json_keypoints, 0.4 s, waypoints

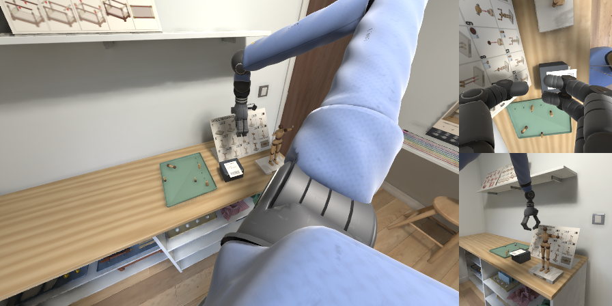R 464 -725 254, 2 -1 -100, -69 72 -2, 22, tips 0 -23 159, 15 22 160, -15 21 160. Base. Head -56 40. Camera 100 -80 725, 43 -63 -65, -83 -56 0
{"arm": {"points": [462.5, -722.9, 374.2, 478.9, -739.6, 254.7, 450.0, -709.7, 253.8], "thumb": [0.0, -22.6, 158.8], "index": [15.2, 21.6, 160.3], "middle": [-15.2, 21.4, 160.3]}, "base": [0.0, 0.0, 0.000], "head": [-0.981, 0.695]}

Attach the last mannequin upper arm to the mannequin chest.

{"arm": {"points": [575.7, -636.0, 313.1, 588.8, -655.5, 193.5, 566.3, -619.7, 192.7], "index": [15.2, 21.7, 160.2], "middle": [-15.2, 21.5, 160.2]}, "base": [0.0, -0.1, 0.000], "head": [-0.978, 0.695]}
